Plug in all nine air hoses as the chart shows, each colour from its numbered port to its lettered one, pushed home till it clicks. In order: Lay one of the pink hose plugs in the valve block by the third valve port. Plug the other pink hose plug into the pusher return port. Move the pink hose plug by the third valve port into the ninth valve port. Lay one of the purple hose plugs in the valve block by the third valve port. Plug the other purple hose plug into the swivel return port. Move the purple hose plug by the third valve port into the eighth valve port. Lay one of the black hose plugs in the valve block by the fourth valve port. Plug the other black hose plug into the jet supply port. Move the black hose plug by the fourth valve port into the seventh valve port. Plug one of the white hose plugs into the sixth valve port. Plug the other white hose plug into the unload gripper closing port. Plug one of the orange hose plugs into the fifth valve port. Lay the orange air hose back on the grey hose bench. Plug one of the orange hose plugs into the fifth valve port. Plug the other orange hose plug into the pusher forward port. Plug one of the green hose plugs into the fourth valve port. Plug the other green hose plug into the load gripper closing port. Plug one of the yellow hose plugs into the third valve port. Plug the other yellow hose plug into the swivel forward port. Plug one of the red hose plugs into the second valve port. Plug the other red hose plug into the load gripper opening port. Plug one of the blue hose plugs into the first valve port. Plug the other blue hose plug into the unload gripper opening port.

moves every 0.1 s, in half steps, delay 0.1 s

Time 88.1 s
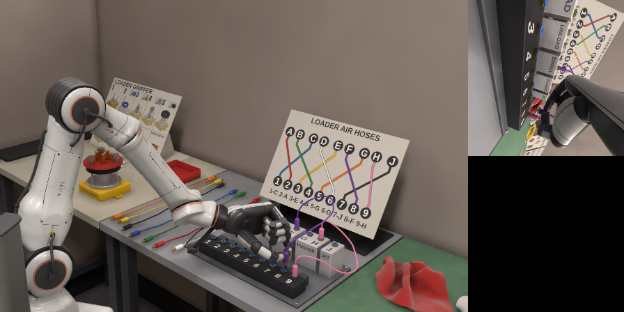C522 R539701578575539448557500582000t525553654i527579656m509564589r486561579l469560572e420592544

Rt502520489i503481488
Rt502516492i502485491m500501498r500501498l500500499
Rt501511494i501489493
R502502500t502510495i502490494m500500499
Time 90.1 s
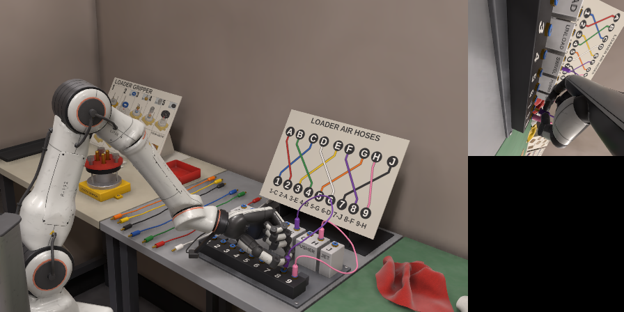C522 R540704578575540448557500582000t524553655i530578657m509564588r486562579l468560572e422593546

Rl501500500
Rt504512494
hold
hold
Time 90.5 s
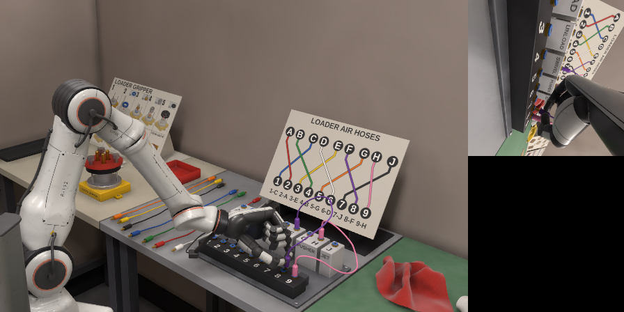C522 R540704578575540448557500582000t524552655i526579657m509564588r486562578l468560571e422593546

hold
hold
hold
hold
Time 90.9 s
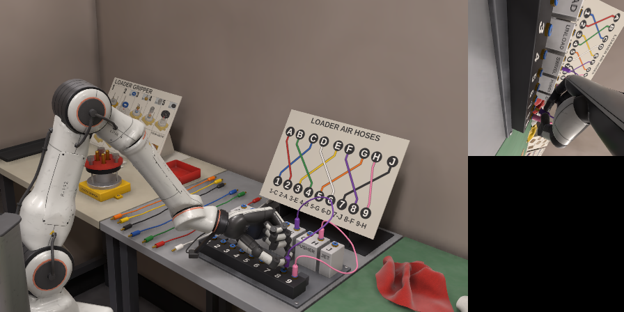C522 R540704578575540448557500582000t524552655i526579657m509564588r486562578l468560571e422593546

hold
hold
hold
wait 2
R494498498
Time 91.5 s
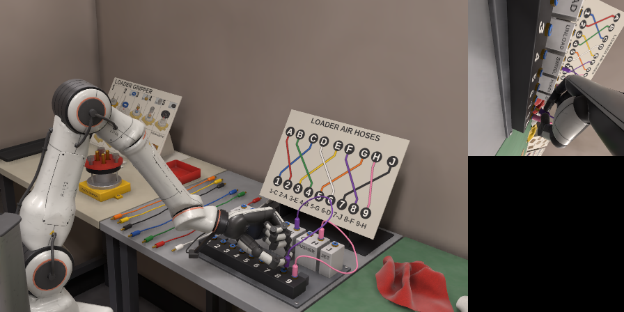C522 R540704578575540448557500582000t524552655i526579657m509564588r486562578l468560571e422593546

R492498498
R496504500
R498508500
R498508500
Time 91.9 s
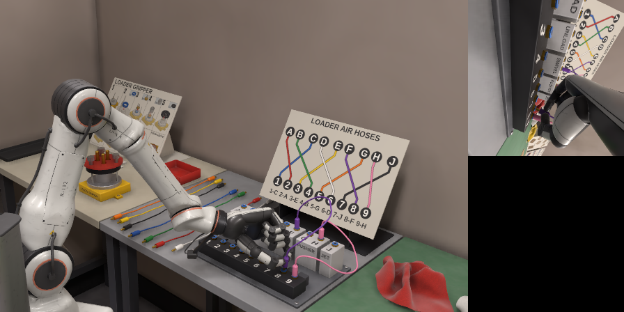C522 R539704578575540448557500582000t524552655i526578657m509564588r486562578l468560571e422593546

R498506500t504515493i503486492m500500501r500499501l501499501
R500504500t504518491i503484490
Rt504520489i504482488
Rt505523488i505479487
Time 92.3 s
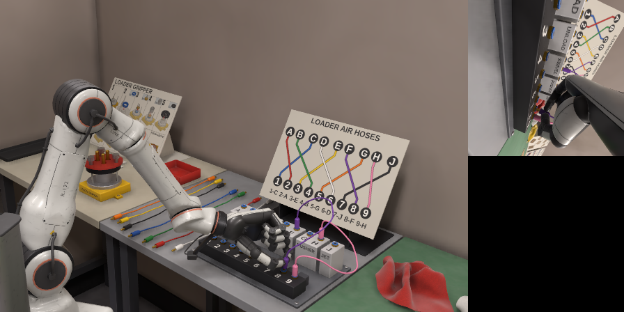C522 R539705578575540448557500582000t524552655i526579657m509564589r486561580l469559572e422593546

R498504500498500500500t506526485i506476484
R498506500496500502500
R496510500496500502500
R496514498
